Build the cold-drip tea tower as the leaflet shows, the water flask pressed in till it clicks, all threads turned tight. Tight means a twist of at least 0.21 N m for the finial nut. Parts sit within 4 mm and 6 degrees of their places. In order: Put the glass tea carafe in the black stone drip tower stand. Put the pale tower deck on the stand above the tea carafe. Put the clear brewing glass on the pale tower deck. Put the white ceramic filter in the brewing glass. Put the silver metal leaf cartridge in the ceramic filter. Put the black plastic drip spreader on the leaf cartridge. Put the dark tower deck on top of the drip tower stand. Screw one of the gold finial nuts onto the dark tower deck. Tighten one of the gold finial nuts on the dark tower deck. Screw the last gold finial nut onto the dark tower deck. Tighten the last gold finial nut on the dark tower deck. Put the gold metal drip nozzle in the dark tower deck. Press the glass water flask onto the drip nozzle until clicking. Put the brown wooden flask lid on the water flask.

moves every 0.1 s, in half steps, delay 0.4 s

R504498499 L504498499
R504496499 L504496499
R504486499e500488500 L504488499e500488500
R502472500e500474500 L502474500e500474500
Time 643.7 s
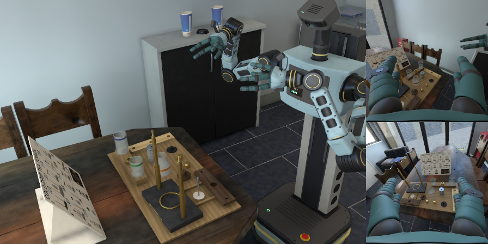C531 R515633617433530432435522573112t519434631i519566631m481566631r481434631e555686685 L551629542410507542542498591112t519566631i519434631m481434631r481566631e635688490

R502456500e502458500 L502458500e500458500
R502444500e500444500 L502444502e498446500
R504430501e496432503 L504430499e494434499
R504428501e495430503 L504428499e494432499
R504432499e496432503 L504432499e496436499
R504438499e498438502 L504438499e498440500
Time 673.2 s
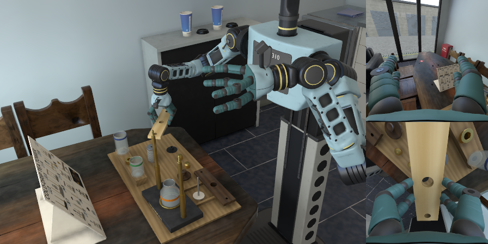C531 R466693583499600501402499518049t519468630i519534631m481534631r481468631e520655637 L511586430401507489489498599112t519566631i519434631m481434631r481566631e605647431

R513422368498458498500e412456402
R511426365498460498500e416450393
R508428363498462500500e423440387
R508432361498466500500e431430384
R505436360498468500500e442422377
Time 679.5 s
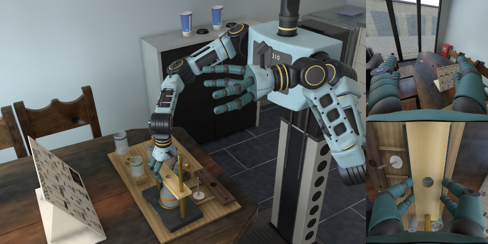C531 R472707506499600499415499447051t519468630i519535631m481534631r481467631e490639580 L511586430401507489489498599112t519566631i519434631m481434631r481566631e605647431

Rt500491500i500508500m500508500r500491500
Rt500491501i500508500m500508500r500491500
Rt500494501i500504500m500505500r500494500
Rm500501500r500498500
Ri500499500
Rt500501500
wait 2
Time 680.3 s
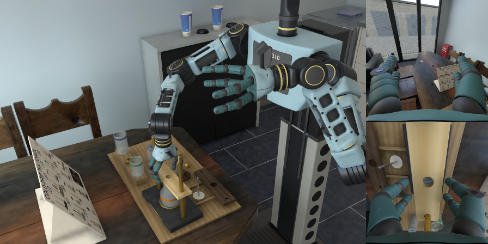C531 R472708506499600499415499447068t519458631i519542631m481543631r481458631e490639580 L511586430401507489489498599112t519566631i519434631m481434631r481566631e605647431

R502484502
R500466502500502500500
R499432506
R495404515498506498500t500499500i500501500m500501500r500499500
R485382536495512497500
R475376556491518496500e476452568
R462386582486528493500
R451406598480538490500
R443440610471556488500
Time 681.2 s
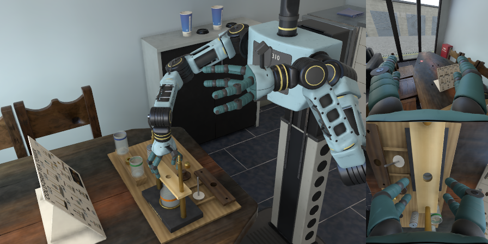C531 R471699507499600499415499448068t519458631i519542631m481542631r481458631e488636582 L511586430401507490489498599112t519566631i519434631m481434631r481566631e605647431

R438476613463570487500
R437518609453586491500
R437550601446598497500
R440578592442606506500
R444594583442608514500
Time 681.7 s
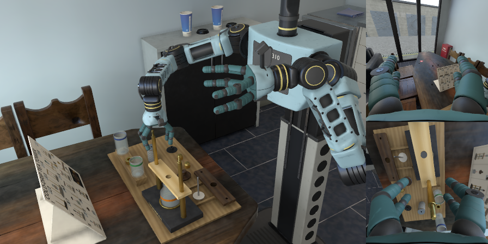C531 R464679520502599488406498466069t519457631i519543631m481543631r481457631e485629601 L511586430401507490489498599112t519566631i519434631m481434631r481566631e605647431

R450604572445606522500
R458608562449600529500
R469600545457584529500
R478588529467566527500e538558506
R487566515477542519500
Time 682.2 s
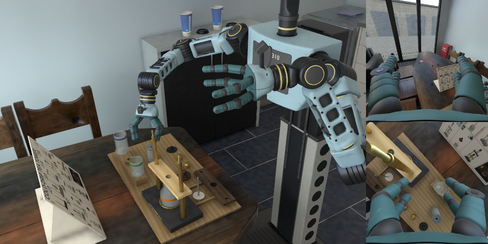C531 R451688539484589457405498531070t519457631i519543631m481543631r481457631e496632629 L511586430401507490489498599112t519566631i519434631m481434631r481566631e605647431

R491546506
hold
R500512500
R502504500500502502500
hold
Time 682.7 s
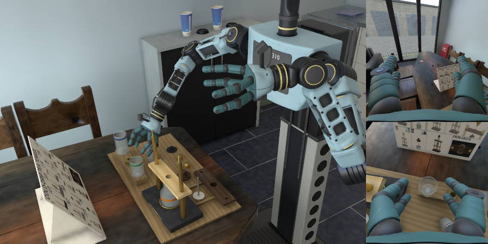C531 R443706548446571455436500577070t519457631i519543631m481543631r481457631e505640636 L511586430401507490489498599112t519566631i519434631m481434631r481566631e605647431

hold
hold
R500508498
R495520497
R490540492
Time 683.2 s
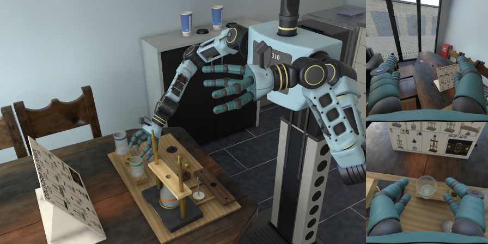C531 R442710548442568456439500579070t519457631i519543631m481543631r481457631e506643635 L511586430401507489489498599112t519566631i519434631m481434631r481566631e605647431

R487558486
R485564485
R487562486
R490546492500502502500
R495530495
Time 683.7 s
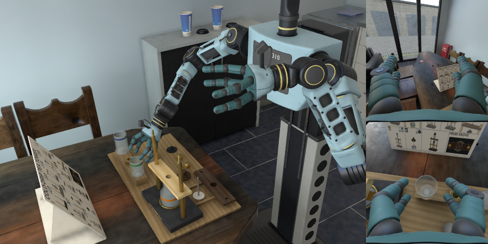C531 R441714547442568456439500580070t519457631i519543631m481543631r481457631e506645634 L511586430401507489489498599112t519566631i519434631m481434631r481566631e605647431

R498516498
hold
hold
Rt500506500i500494500m500494500r500506500
Rt500512500i500488500m500488500r500513500
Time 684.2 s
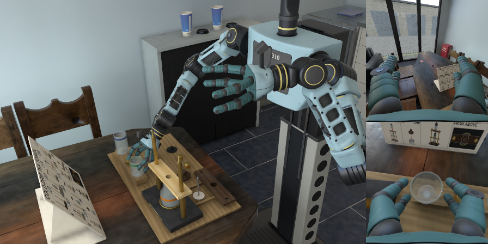C531 R438724544441568456440500580070t519457631i519543631m481543631r481457631e507652627 L511586430401507489489498599112t519566631i519434631m481434631r481566631e605647431

Rt500512500i500488500
Rt500512500i500488500m500488500r500512500
Rt500503500i500496500m500496500r500504500
Rt500505498i500491498m500491498r500509498
Rt500509497i500484496m500484496r500515496
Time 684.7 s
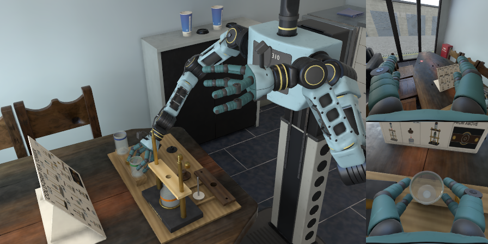C531 R438724544441568456440499580055t519465631i519536631m481537631r481464631e507653627 L511586430401507489489498599112t519566631i519434631m481434631r481566631e605647431

Rt500511497i500483496m500483496r500517496
Rt500510498
Ri500485497
hold
hold
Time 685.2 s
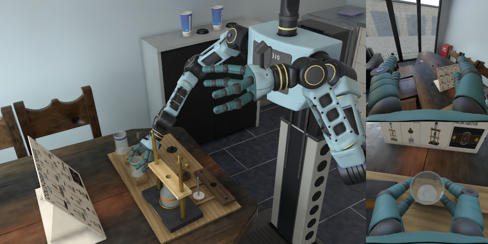C531 R438724544441568456440499580044t519470630i519531631m481531631r481470631e507653627 L511586430401507489489498599112t519566631i519434631m481434631r481566631e605647431

hold
hold
R502498500
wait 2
R502484500
R502468500
R506442501e488468521
R517424503500498500500
R544424505
R575434505500496500500
R605446505500494500500
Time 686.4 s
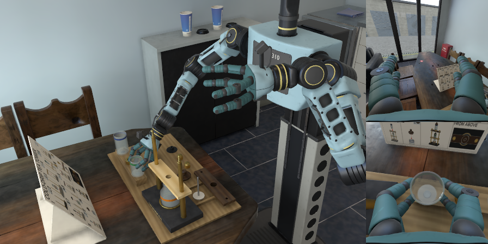C531 R438723544441568456440499580044t519470630i519530631m481531631r481470631e507652627 L511586430401507489489498599112t519566631i519434631m481434631r481566631e605647431

R624448499500494500500
R632446487500492500500
R631442473502490500500e510486520
R620438450502488498500
R606434429502486498500
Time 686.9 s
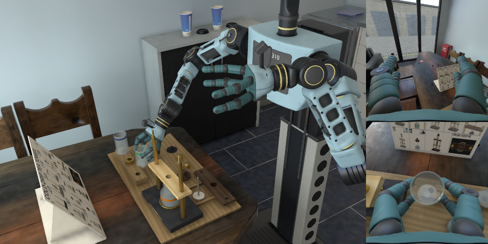C531 R447710545442568456439499579044t519470630i519530631m481531631r481470631e508645635 L511586430401507490489498599112t519566631i519434631m481434631r481566631e605647431

R580430406500484498500
R556430388500484498500
R527432376500484500500e462552398
R507438370502484500500e455544383
R490446373500486500500
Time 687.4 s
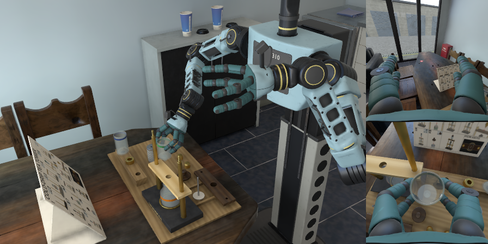C531 R471699539445569453434499575044t519470630i519530631m481531631r481470631e510643639 L511586430401507489489498599112t519566631i519434631m481434631r481566631e605647431

R484458385500486498500
R483484410
R486508435500492500500
R491524465
R495526487
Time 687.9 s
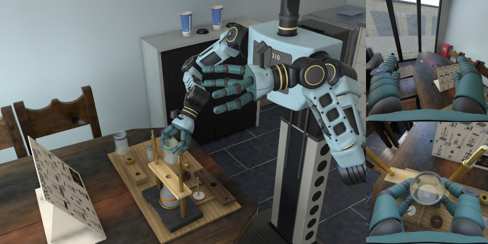C531 R477687515451570448427499568044t519470630i519530631m481531631r481470631e503653620 L511586430401507489489498599112t519566631i519434631m481434631r481566631e605647431

R498520498498500500500
hold
hold
hold
hold
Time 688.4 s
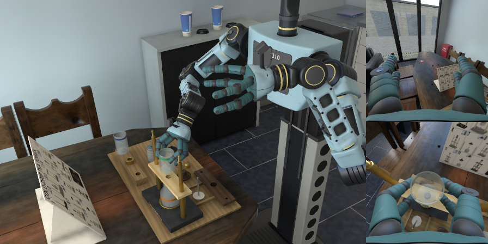C531 R475687502454570446423499564044t519470630i519530631m481531631r481470631e501656608 L511586430401507489489498599112t519566631i519434631m481434631r481566631e605647431

hold
hold
hold
R501498504
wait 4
R503498504
R503498505502500500500
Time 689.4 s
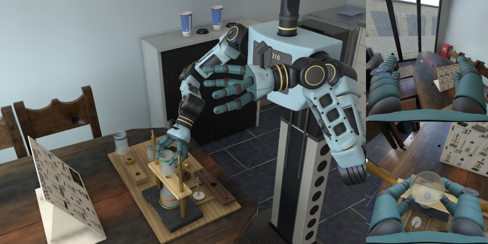C531 R474688502454570446423499564044t519470630i519530631m481531631r481470631e502657608 L511586430401507489489498599112t519566631i519434631m481434631r481566631e605647431

hold
R501500506
R501502506
R501506504
R501508504
R502512502
R502512502
R502512502
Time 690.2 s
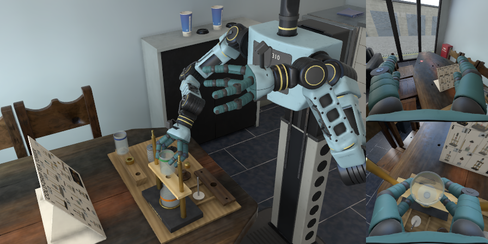C531 R474689502454571446423499564044t519470630i519530631m481531631r481470631e502656608 L511586430401507489489498599112t519566631i519434631m481434631r481566631e605647431

R500512502
R500514502
R500514502
R501514504
R501514504
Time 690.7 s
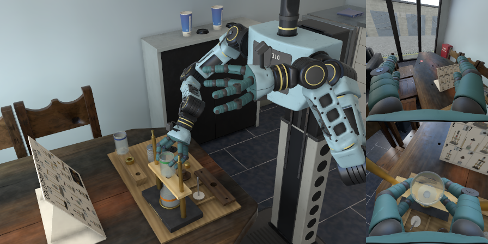C531 R475691502454571446423499564044t519470630i519530631m481531631r481470631e502657609 L511586430401507489489498599112t519566631i519434631m481434631r481566631e605647431

R502512502
R502512502
R502508502
R500506502
hold
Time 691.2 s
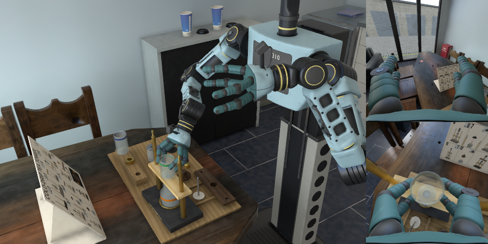C531 R474694503454571446423499564044t519470630i519530631m481531631r481470631e503658609 L511586430401507489489498599112t519566631i519434631m481434631r481566631e605647431

hold
hold
hold
Rt500505500i500492499m500492499r500508499
Rt500499500i500501500m500499500r500500501
Rt500498500i500502500m500502500r500498500
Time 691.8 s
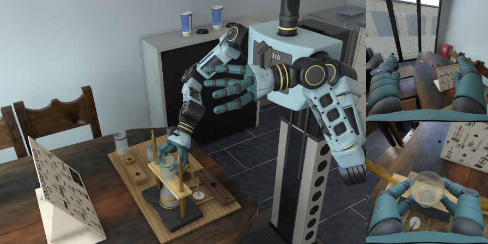C531 R474696502454570446423499564044t519471630i519531631m481531631r481470631e504659609 L511586430401507489489498599112t519566631i519434631m481434631r481566631e605647431

Rt500496500i500504500m500504500r500496500
Rt500489500i500510500m500510500r500490500
Rt500488500i500511500m500512500r500488500
Rt500491500i500508500m500508500r500491500
Rt500497500r500496500
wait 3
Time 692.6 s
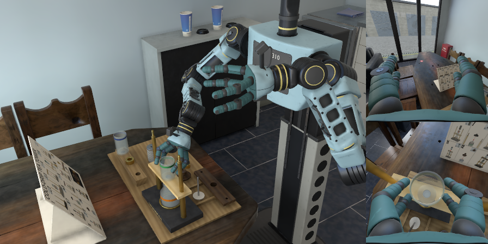C531 R474696502454571446423499564066t519458631i519541631m481541631r481459631e504659609 L511586430401507489489498599112t519566631i519434631m481434631r481566631e605647431

hold
R508490509
R514480518
R527462531
R540450543
R551458549500496498500
R559480547502494498500t499507500i500494500m500494500r500506500
R565520539502488498500t499513500i500488500m500488500r500512500e515492544
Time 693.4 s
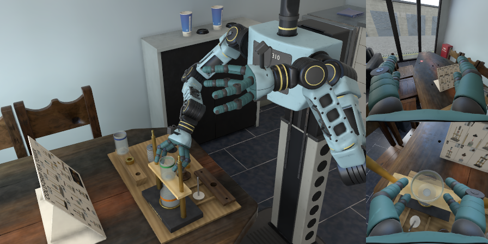C531 R476694504454570446423499564069t519457631i519543631m481543631r481457631e504658610 L511586430401507490489498599112t519566631i519434631m481434631r481566631e605647431

R574556532502482498500t500512500i500488500m500488500e523500540
R581584524502476498500t500512500i500488500m500488500r500512500e526504535
R581596518502472498500t500511500i500488500m500488500r500512500
R571594508504472497500t500501500i500498500m500498500r500502500
R556584503504474497500t500505499i500492498m500492498r500508498
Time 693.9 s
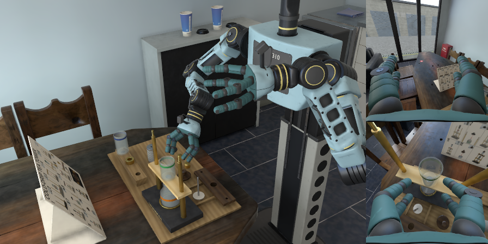C531 R486690512456571445421499561054t518466631i519536631m481536631r481464631e505656618 L511586430401507490489498599112t519566631i519434631m481434631r481566631e605647431

R534562497502480498500t500501500i500499500m500498500r500502500
R518542496t500506499i500492498m500492498r500509498
R508522498t500502501i500497501m500497501r500503501
R504510499t500503499i500496499m500495499r500505499
Rt500500501i500500501m500500501r500500501
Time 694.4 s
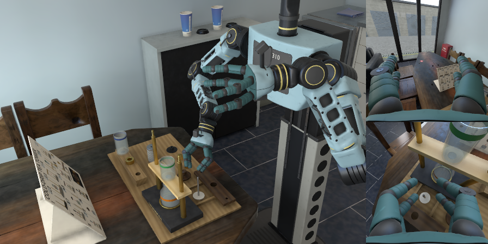C531 R500708514467573439412499547033t518476631i519525630m481525631r481475631e510658623 L511586430401507489489498599112t519566631i519434631m481434631r481566631e605647431

hold
hold
hold
R500506500
R499514496
R496526493
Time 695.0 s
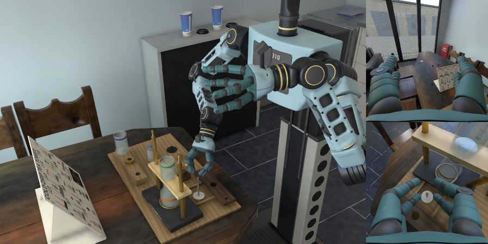C531 R501712513470573438410500544026t518479631i519521631m481521631r481479631e511659623 L511586430401507489489498599112t519566631i519434631m481434631r481566631e605647431

R496534491
R496532493
R499524494
hold
hold
hold
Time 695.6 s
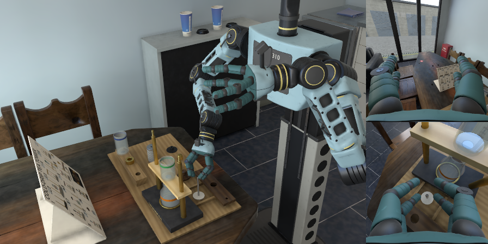C531 R500716512470573438410500544026t518479631i519521631m481521631r481479631e512661621 L511586430401507489489498599112t519566631i519434631m481434631r481566631e605647431

Rt500506500i500495500m500495500r500506500
hold
Rt500506500m500495500
Rt500506500i500495500m500495500r500506500
Rt500506500i500495500m500495500r500506500
Rt500506500m500495500r500506500
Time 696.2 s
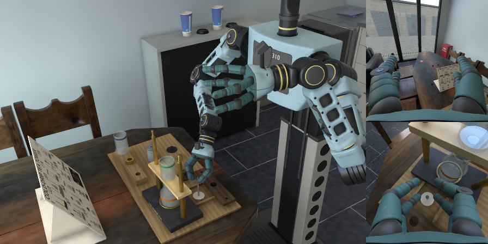C531 R500719511470573438410500544024t518480631i519520631m481520631r481480631e513662620 L511586430401507489489498599112t519566631i519434631m481434631r481566631e605647431

Rt500506500i500495500m500495500r500506500
Rt500506500i500495500m500495500r500506500
Rm500497500r500501500
Ri500495500m500500499
Ri500495500m500500499r500500499
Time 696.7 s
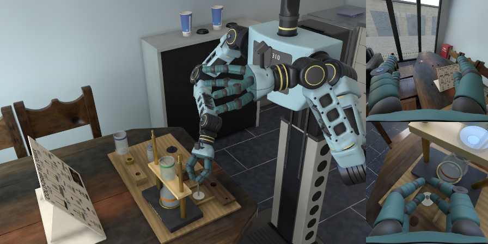C531 R500719511470573438410500544007t518490631i519513631m481513631r481489631e513662620 L511586430401507489489498599112t519566631i519434631m481434631r481566631e605647431

Rt500503499i500498499m500495499r500506498
Rt500505498i500496498m500492498r500508497
Ri500496497
Rt500504498
R500492502
R500480502e488490502
R500454498
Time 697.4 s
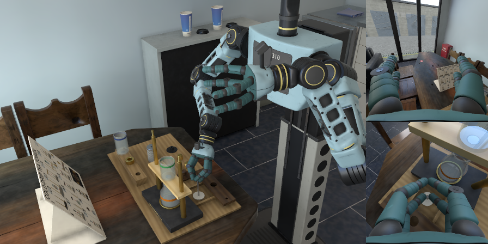C531 R500718511470573438410500544000t518496632i519509631m481510632r481491632e513662620 L511586430401507489489498599112t519566631i519434631m481434631r481566631e605647431

R498424492498502500500
R494396481498504500500
R491378469500506500500i500496498e465486469
R487368460500508500500t500502498e459488451
R484364454500510500500e458488437
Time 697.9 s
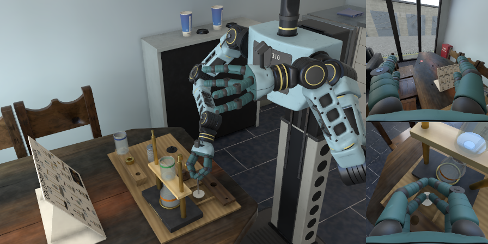C531 R500715511470573438410500544000t518496631i519509631m481510632r481491632e512661620 L511586430401507489489498599112t519566631i519434631m481434631r481566631e605647431

R480364455500510500500e459486429
R476364456500512500500e459482423
R469366459500512500500e458476419
R462366463500514500500e458470419
R449372472500514500500e460464427
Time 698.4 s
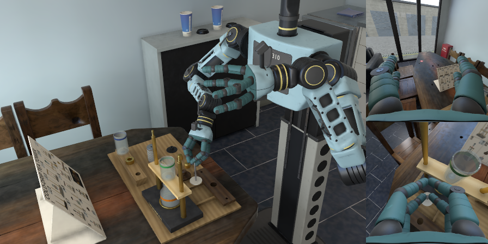C531 R497691504467572439412500548000t518496630i519509630m481510632r481491632e506658614 L511586430401507489489498599112t519566631i519434631m481434631r481566631e605647431

R437380483500516500500e463458440
R424404499500516500500
R413434516500516500500t500502499
R418472527500514500500
R432510528500512502500
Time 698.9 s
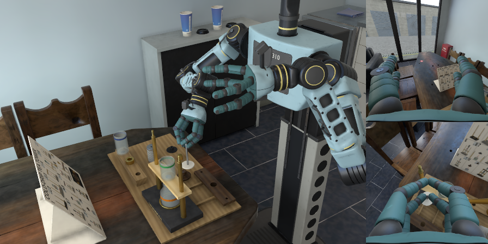C531 R490665496462573443417500556000t518496630i519509630m481510632r481491632e498654599 L511586430401507489489498599112t519566631i519434631m481434631r481566631e605647431

R455530522i500497499
R476536513
R491526506
hold
R501506504
